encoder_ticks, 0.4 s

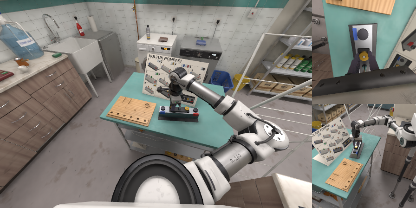R joints 70 88 -84 117 -89 96 -51, 667 -91 966, 0 0 -100, 99 13 0, 24. Torso joints 676. Camera 248 2 1465, 66 1 -75, 2 -100 0
2847,3050,1094,3377,1037,3144,1471,24,676

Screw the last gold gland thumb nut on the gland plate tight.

2849,3063,1086,3378,1044,3129,2088,0,676
